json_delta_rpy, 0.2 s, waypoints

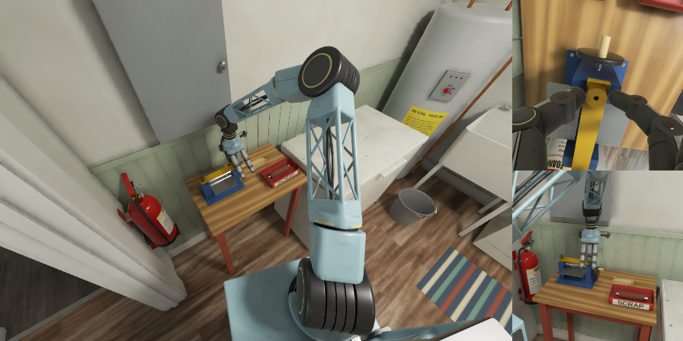R 758 102 161, 0 -1 -100, -89 -45 0, 28, tips 0 -27 177, 30 122 160, 0 24 178, -30 121 160. Camera 16 182 918, 64 -18 -75, -27 -96 0

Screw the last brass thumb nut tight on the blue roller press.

{"arm": {"position": {"x": -0.6, "y": 0.8, "z": 0.2}, "rotation": {"roll": 0.0, "pitch": 0.1, "yaw": 1.9}, "grip": 0.07, "thumb": {"thumb_x": 0.0, "thumb_y": 0.9, "thumb_z": -0.5}, "index": {"index_x": 0.0, "index_y": 2.7, "index_z": -2.3}, "middle": {"middle_x": 0.0, "middle_y": -5.0, "middle_z": 0.0}, "ring": {"ring_x": 0.0, "ring_y": 3.1, "ring_z": -3.0}}}
